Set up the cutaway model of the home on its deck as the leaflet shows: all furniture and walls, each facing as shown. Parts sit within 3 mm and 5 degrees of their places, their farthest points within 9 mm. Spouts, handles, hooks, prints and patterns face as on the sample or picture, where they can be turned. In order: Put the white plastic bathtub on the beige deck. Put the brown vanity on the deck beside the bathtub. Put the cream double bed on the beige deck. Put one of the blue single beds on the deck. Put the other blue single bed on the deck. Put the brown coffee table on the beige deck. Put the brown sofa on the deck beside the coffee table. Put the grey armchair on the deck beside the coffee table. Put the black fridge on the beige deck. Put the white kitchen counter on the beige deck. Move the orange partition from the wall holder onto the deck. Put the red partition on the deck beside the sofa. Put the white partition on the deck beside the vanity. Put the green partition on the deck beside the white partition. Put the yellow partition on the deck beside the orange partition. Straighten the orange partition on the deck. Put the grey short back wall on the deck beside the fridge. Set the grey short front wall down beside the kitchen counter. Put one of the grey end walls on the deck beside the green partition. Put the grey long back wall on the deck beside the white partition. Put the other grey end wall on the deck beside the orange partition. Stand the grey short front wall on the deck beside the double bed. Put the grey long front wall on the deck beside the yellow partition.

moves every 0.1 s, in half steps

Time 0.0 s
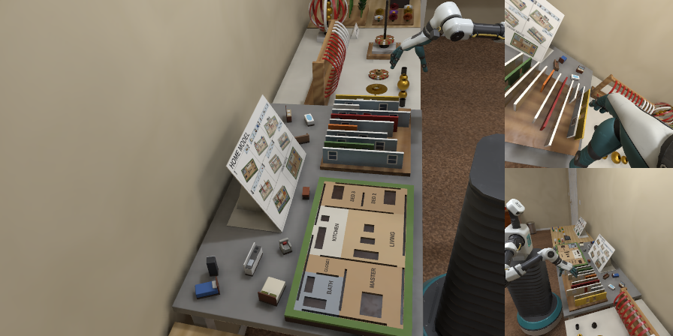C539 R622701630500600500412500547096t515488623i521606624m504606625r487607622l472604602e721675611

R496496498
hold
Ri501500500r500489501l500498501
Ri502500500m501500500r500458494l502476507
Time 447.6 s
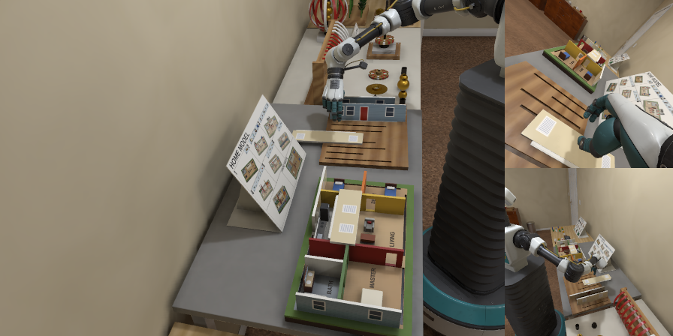C539 R554736616497599488477488403034t515522625i524571626m506572625r490540566l478539560e628662670

B499499500
B495495500
B489489500
B483484500
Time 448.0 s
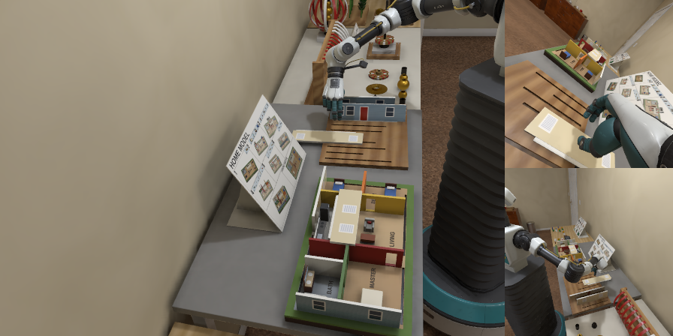C539 R555736619497599488477488403034t515522625i524571626m506572625r490540566l478539560e629662672

B478480499
B474476499
B472473499
B472473499
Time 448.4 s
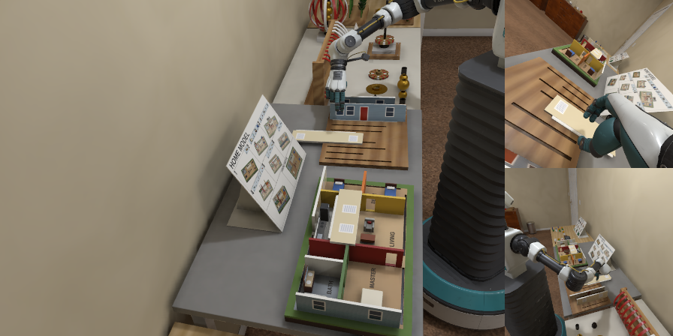C539 R560736635497599488477488403034t515522625i524571626m506572625r490540566l478539560e634662686

B473474499
B475476500
R501496494500500500500 B478478500
B481482499
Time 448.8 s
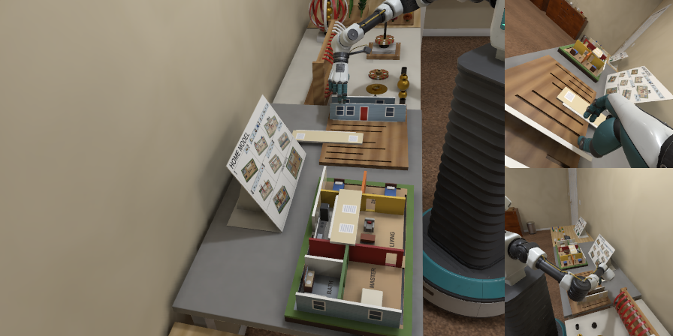C539 R564736648497599488477487404034t515522625i524571626m506572625r490540566l478539560e638662700

B486487499
B492493500
hold
hold
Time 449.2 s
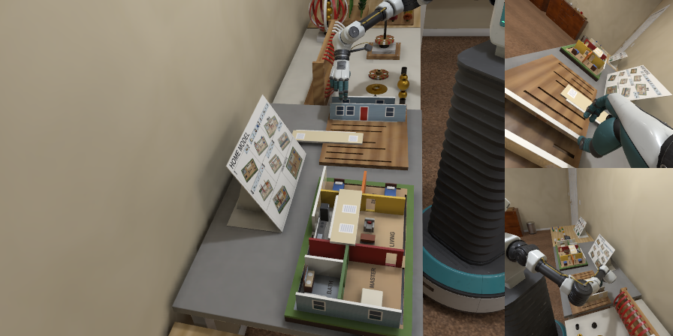C539 R566736652497599488477487404034t515522625i524571626m506572625r490540566l478539560e640662706

hold
hold
hold
hold
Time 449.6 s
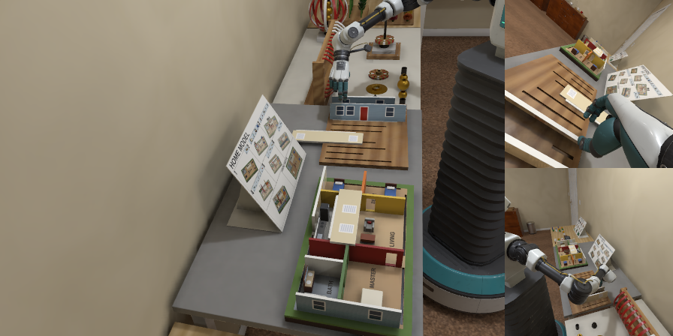C539 R565736652497599488477487404034t515522625i524571626m506572625r490540566l478539560e640662705

hold
hold
hold
R499516498
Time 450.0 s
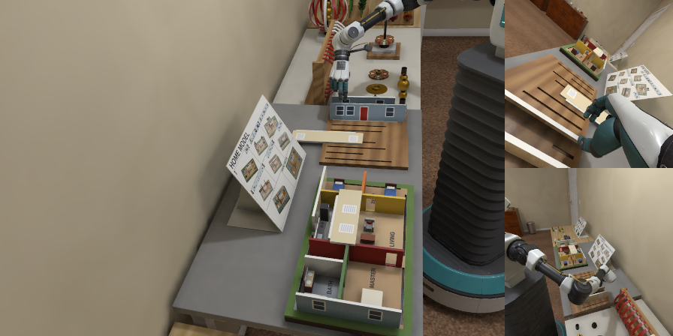C539 R565736652497599488477487404034t515522625i524571626m506572625r490540566l478539560e640662705

R494534499
R496538498
R499528498
R502522499
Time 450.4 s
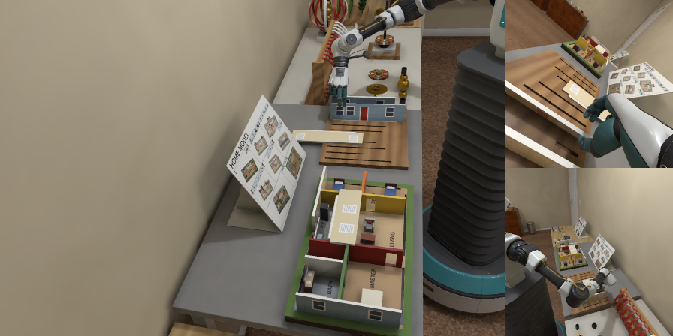C539 R565744652497599487477487404034t515522625i524571626m506572625r490540566l478539560e641672701

R502516499
R502508496
hold
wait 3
R502496499
